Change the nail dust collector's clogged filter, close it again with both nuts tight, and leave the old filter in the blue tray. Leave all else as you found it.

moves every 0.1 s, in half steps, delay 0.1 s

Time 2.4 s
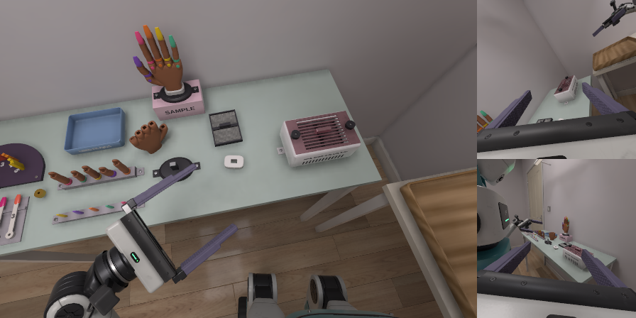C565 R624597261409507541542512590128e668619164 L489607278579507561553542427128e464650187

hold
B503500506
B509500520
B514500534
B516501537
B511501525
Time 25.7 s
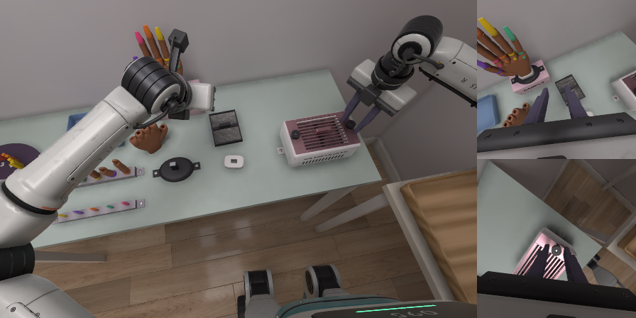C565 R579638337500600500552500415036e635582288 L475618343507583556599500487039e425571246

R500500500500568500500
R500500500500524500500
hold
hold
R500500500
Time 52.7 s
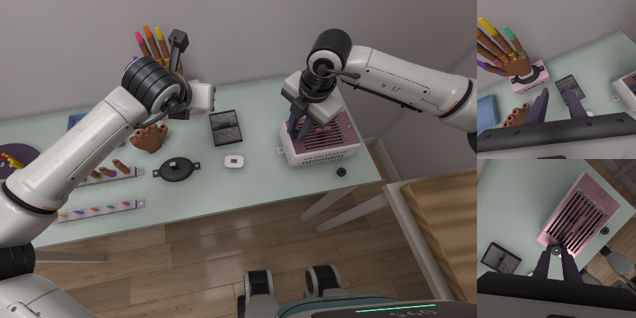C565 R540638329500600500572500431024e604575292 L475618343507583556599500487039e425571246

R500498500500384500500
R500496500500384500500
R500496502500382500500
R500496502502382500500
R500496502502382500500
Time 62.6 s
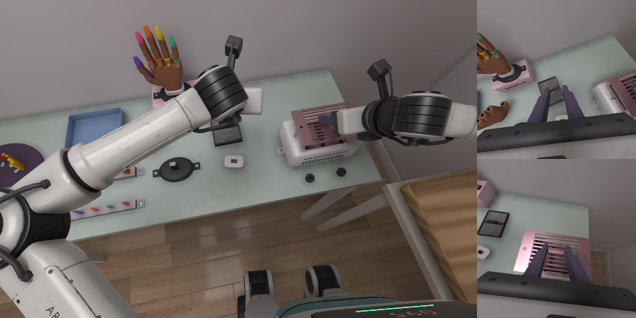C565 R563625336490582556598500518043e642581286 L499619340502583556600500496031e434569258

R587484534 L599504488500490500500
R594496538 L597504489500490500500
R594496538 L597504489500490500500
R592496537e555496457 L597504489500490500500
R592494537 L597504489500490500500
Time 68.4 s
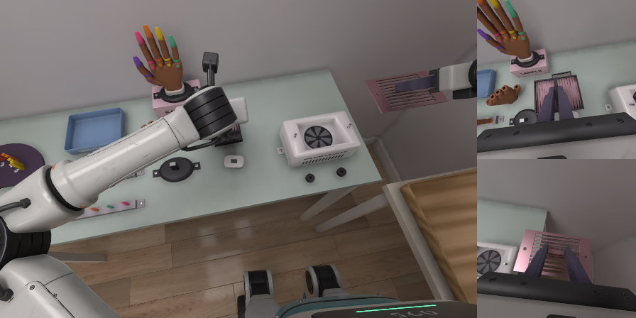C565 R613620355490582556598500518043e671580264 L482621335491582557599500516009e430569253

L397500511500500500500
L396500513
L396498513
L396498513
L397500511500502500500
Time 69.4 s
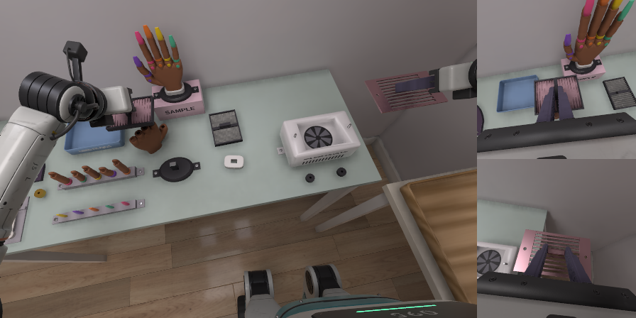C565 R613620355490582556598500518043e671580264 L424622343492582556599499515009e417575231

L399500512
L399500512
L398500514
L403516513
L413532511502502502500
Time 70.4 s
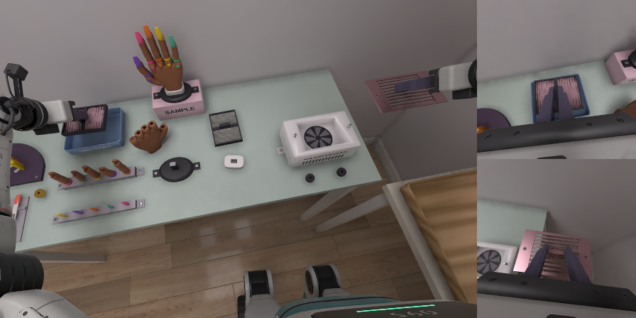C565 R613620355490582556598500518043e671580264 L385639348492582557599500514009e421581241

L500510500
hold
hold
L502516498498496500500
L503534497498492500500
L501544496
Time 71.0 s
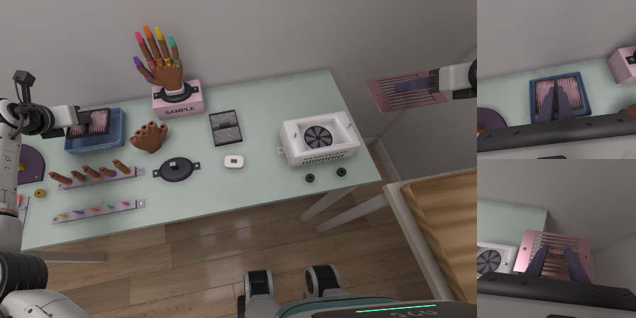C565 R613620355490582556598500518043e671580264 L385643348491582556599500515009e421583242

L498544498e502510498
L500536500e503506503
L502526500500500500515
L500514498
hold
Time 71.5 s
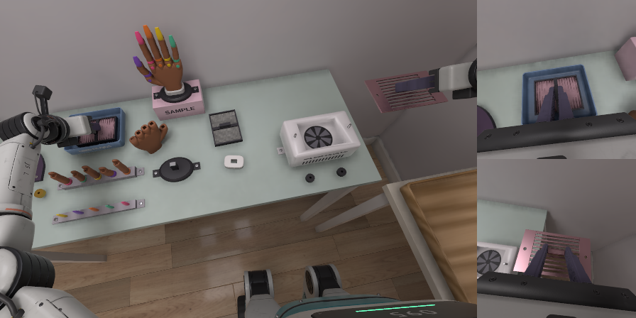C565 R613620355490582556598500518043e671580264 L385653348490582556598500518009e422586242

L498500500
hold
hold
hold
hold
L500478500
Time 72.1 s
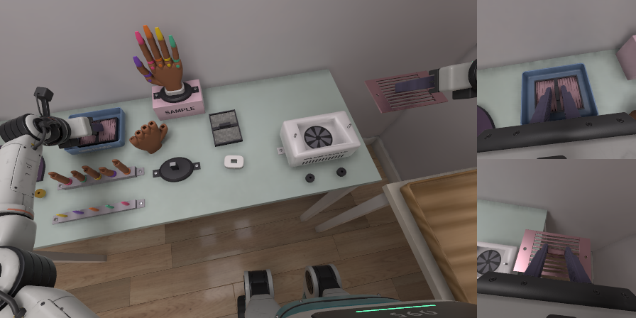C565 R613620355490582556598500518043e671580264 L385654348490582556598500518024e422586242

L500452500
L500426500
L506412501
L524410503
L548422507
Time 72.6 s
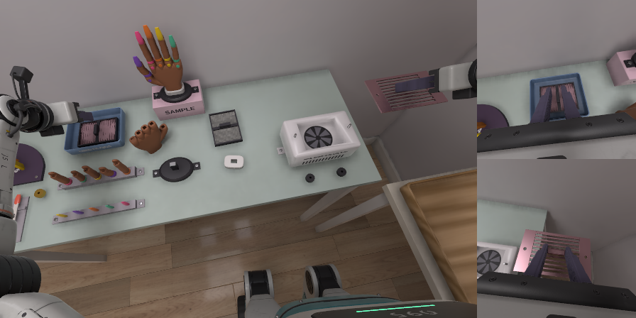C565 R613620355490582556598500518043e671580264 L386637348490582556598500518024e421581241

L573452513
L593480517
L599496516
L601500515500498498530
L601500517e507488514
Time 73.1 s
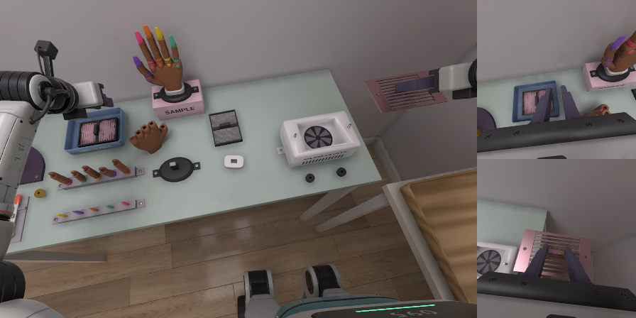C565 R613620355490582556598500518043e671580264 L409628351489582556598500518024e420577238

L603500517500500500500
L603500515
L602502513
L600500511
L601500509
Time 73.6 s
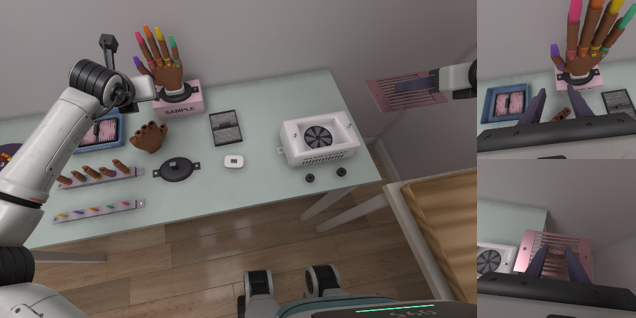C565 R613620355490582556598500518043e671580264 L437628355489582556598500519054e423574244

L601500505500498500500
L602500501e526490539
L601500496e528484537
L601502490
L601500482
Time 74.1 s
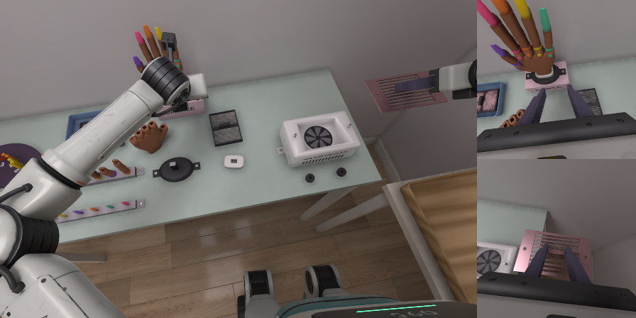C565 R613620355490582556598500518043e671580264 L465628355488582556598500520054e430572254

L598504477
L585524476
L570544481
L540554489
L513552495
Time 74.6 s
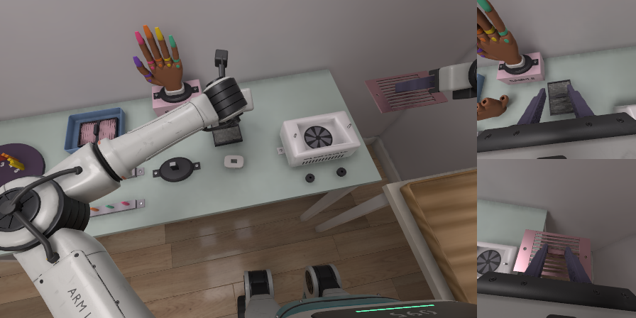C565 R613620355490582556598500518043e671580264 L488634349488582556598500520054e438572263

L502530498
L502508500
hold
L500500500
L498504502e500496500
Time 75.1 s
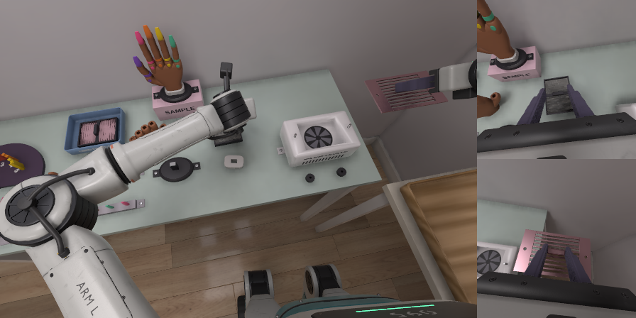C565 R613620355490582556598500518043e671580264 L489640349489582556598500520054e439575264

L497522505500498500500e505504505
L498542510e506518508
L498554510e510522510
L500552510
R500500498 L498544508
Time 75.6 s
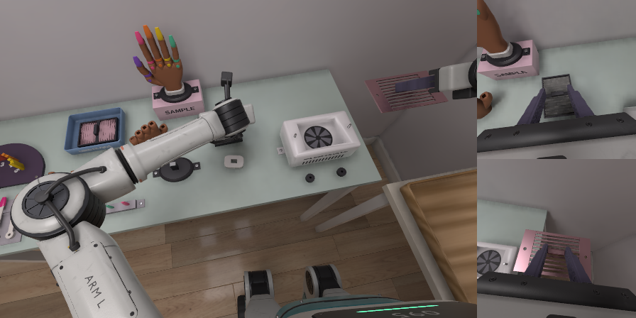C565 R613620355490582557598500518043e671580264 L489649351488582556598500521054e440578265

L499536504
L500520500
hold
hold
L500500500500500500460
L500500500500500500460
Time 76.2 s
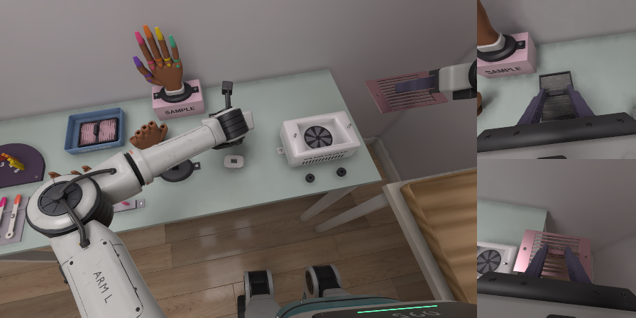C565 R613620355490582556598500518043e671580264 L489655351488582556598500521054e441582266

L500500500500500500460
L500500500500500500460
L500500500500500500490
L500500500500500500490
L500500500500500500490
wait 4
L500472500
L500442500
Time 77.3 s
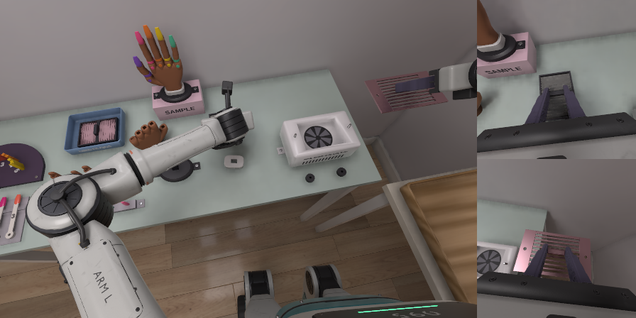C565 R613620355490582556598500518043e671580264 L489655351488582556598500521035e441582266

L500414500
L500400498
L508396494498504500500e497452493
L522402485494512501500e501450494
L547428464489526504500e505460497
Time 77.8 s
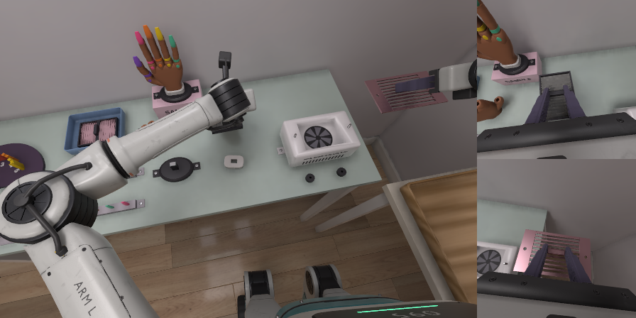C565 R613620355490582556598500518043e671580264 L489632351489582556598500519035e439572264

L575460443485540505500e508474502
L592484439483550502500e511486507
L601498445483558502500e517494514
L608504459486564499500e522502519
L609502474488570497500
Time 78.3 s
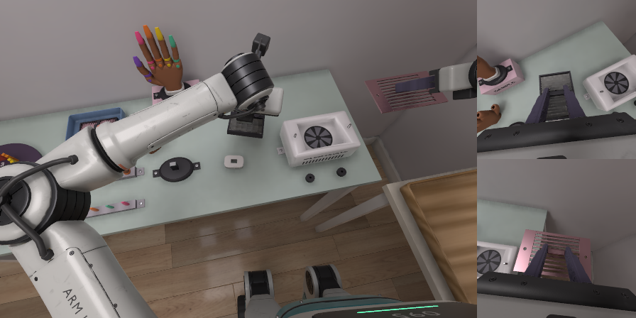C565 R613620355490582556598500518043e671580264 L509622337506589545598503479035e442565266

L608500486493572494500
L608500496496572491500
L606500502501572488500
L605498506507572485500
L605498508512570482500
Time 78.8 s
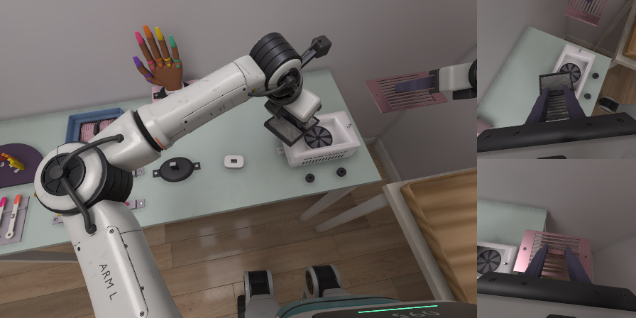C565 R613620355490582556598500518043e671580264 L539622333536590525563496423035e453570274

L597502506514564483500
L567524505511544486500
L534544502508524492500
L512548501
L502540500502502498500
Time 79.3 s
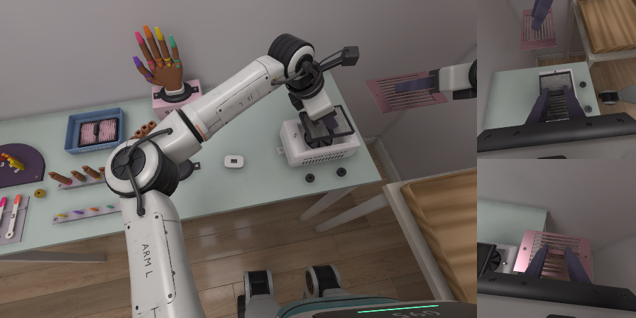C565 R613620355490582556598500518043e671580264 L561627334556582510519499402035e465581280

L500522500
hold
hold
L498506500
L498514500
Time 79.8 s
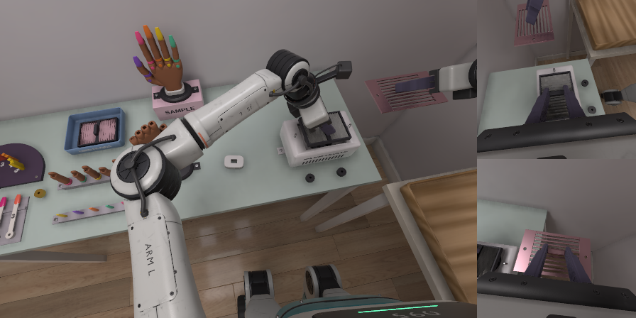C565 R613620355490582556598500518043e671580264 L561632334557582510518500402035e465584280

L500518500
L500516500
L500514500
L500512500
hold
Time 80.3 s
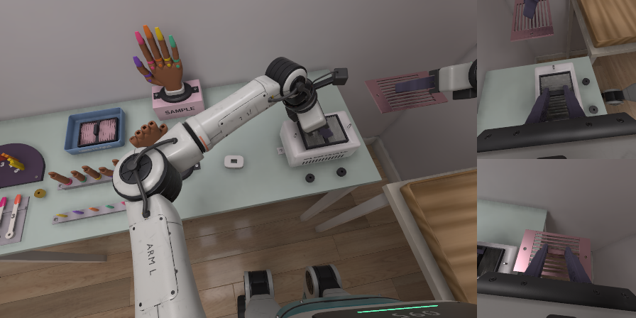C565 R613620355490582556598500518043e671580264 L561637334557582510518500402035e465586279

hold
hold
L500512500
L500526500
L500532500
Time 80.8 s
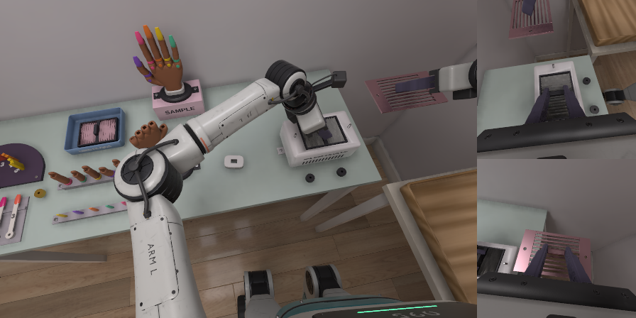C565 R613620355490582556598500518043e671580264 L561639334556582510518500402035e465587279

L498528500500500500513
L498516500
hold
L500502500
hold
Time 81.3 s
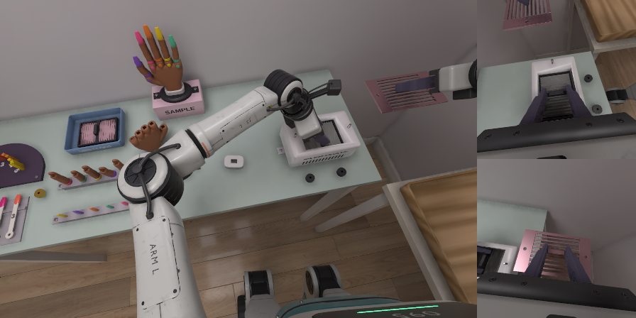C565 R613620355490582557598500518043e671580264 L561644334557582510518500402048e465590279

hold
L500480500
L500456500
L496430499
R496498499 L486416497500498502500
R474500490 L467416501497492503500e481446496
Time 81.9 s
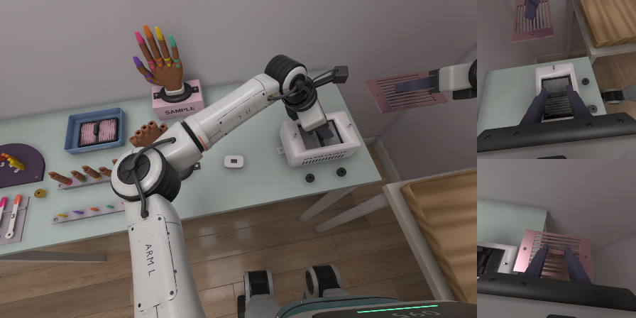C565 R613620355490582556598500518043e671580264 L560633334556582510518500402048e464586279

R450502478 L446426502495482505500
R427502469 L421452505494470507500
R413502466 L404478507494460509522
R408502465 L397494511494456509500
R406504462 L395498511496456509500
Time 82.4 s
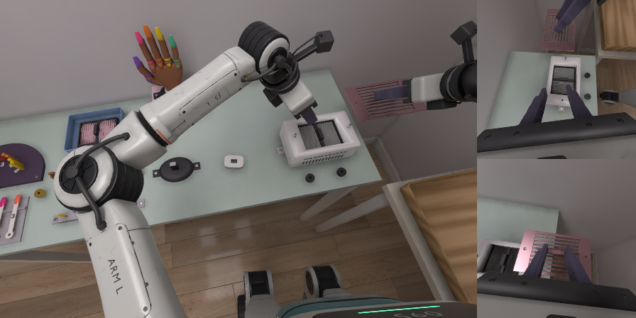C565 R595621349490582557598500518043e666579269 L540619335547586521544498410048e453574275

R406502462 L395502511498454508500
R406502462 L395500511499454506500
R406502462500498502500e438494539 L393500510499454504500
R410506463e437490535 L393498510502452502500
R427518469e444502528 L395498511506452501500e457492453
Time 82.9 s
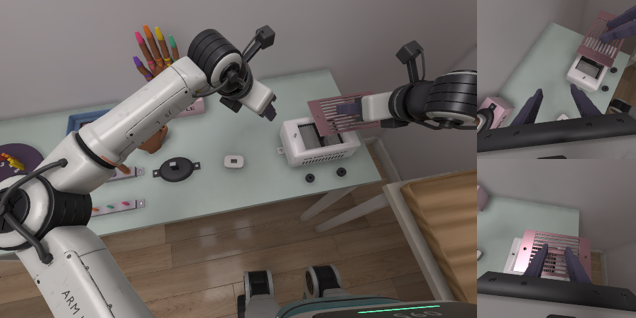C565 R569622339489582557598500519043e650579281 L511619339530588537578500438070e439571264

R446532477 L395498509506454499500
R472540489 L397496509509454498500
R491538496 L397500509509456498500
R498522500 L412498509509462498500
L429496506507470495500
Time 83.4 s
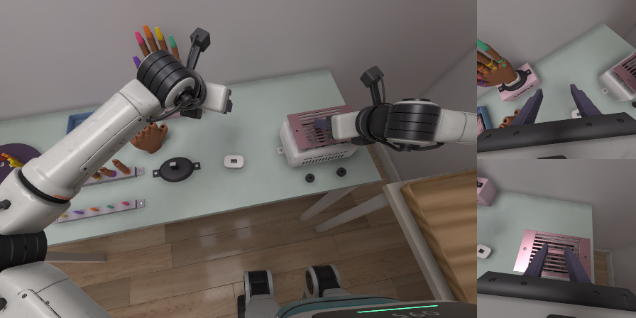C565 R559630335489582556598500519043e641582286 L482618342512584553597501477070e427571251

R502500500 L460498503505484497500
L487500501502494500500
hold
hold
R498502500
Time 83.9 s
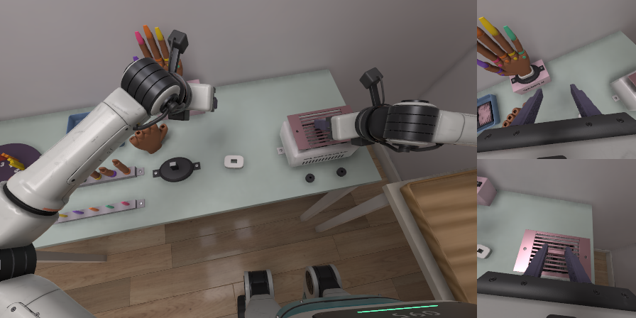C565 R559631335489582556598500519043e641583286 L475618343507583556599500487070e424572246

R498508500
R500512500
R500512500
R500510500
R500510500
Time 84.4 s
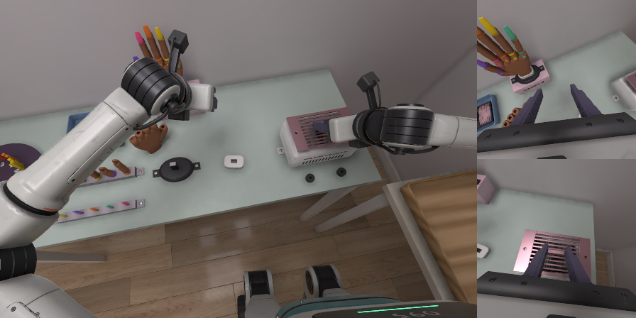C565 R559633335489582556598500519043e641584286 L475618343507583556599500487070e424572246

hold
hold
hold
R500510500
R500520500502502500513
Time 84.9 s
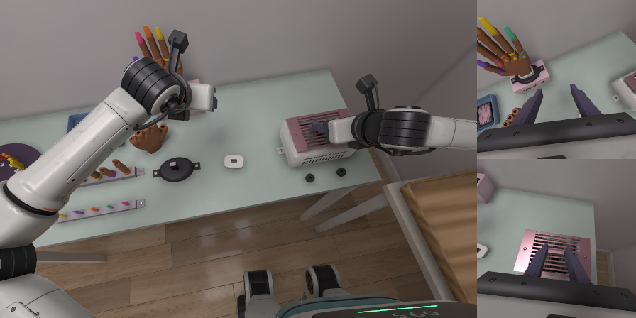C565 R559635335489582556598500519043e641585286 L475618343507583556599500487070e424572246

R500516500
R498506498500500500500
hold
hold
hold
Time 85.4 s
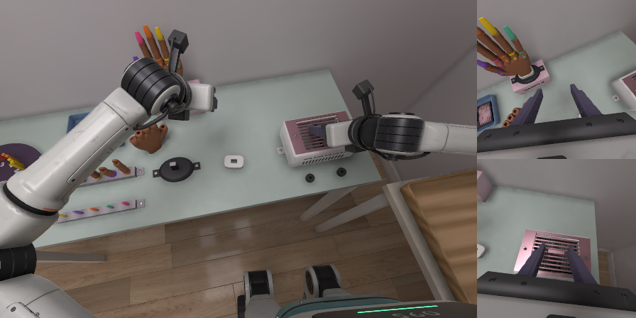C565 R559637335489582557598500518056e641586286 L475618343507583556599500487070e424572246

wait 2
R500478500
R499458496498498498500
R495456476488490491500
R490468453475482484500
R484486437466476480500
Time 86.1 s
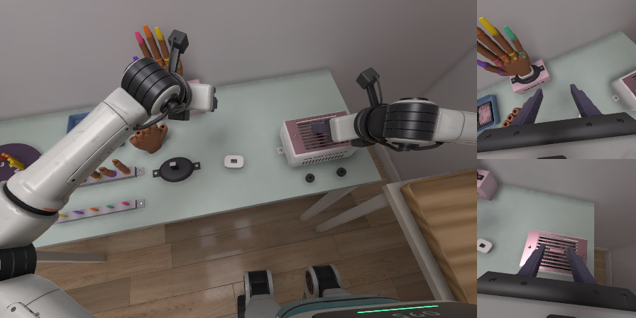C565 R558630331490585551597497523056e640582286 L475618343507583556599500487070e424572246

R482500428460472479488
R482504424457470480500
R484506425459468482500
R485522431462470487500
R487544440465474490500
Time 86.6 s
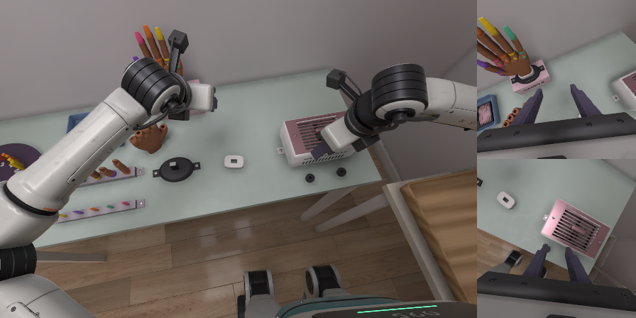C565 R553630311497599514586495551044e629577290 L475618343507583556599500487070e424572246

R494564464479484493500
R497574487492496498500
R498570498
R500556500
R500530500
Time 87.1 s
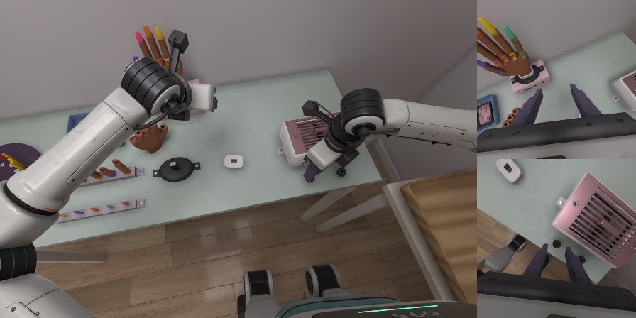C565 R552647305500600500580500560044e625586290 L475618343507583556599500487070e424572246

hold
hold
R502522502
R502544502
R502546500
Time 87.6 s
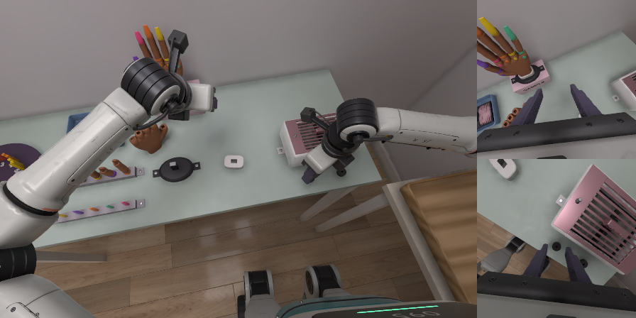C565 R552653305500600500580500559044e625589290 L475618343507583556599500487070e424572246

R500536500
R500522500
hold
hold
R500500500500500500460
R500500500500500500460
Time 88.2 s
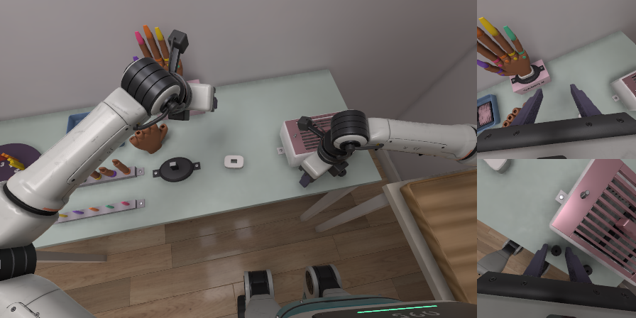C565 R552660305500600500580500559044e626593289 L475618343507583556599500487070e424572246

R500500500500500500460
R500498500500500500466
hold
hold
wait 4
R500476500
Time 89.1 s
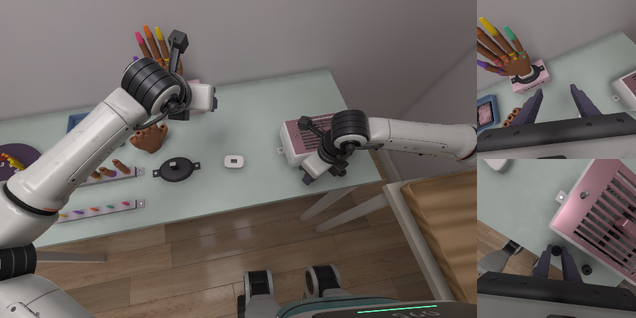C565 R552659305500600500580500559023e626593289 L475618343507583556599500487070e424572246

R500448500
R500422500
R500408500500498500500
R497404503500486500500
R494410507498470498500
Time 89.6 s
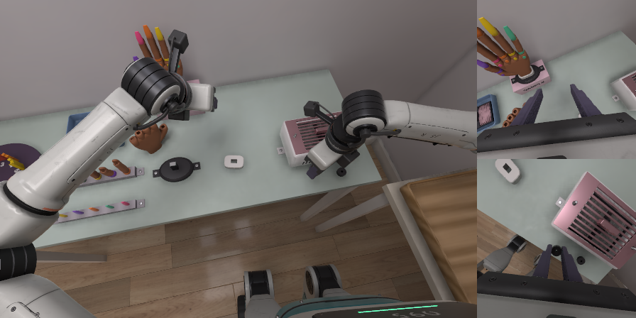C565 R552644305500600501580500560023e626585290 L475618343507583556599500487070e424572246

R491438514498442498500
R488470524500414500500
R487490528500404500500
R486496527500402500500
R486500527502402500500
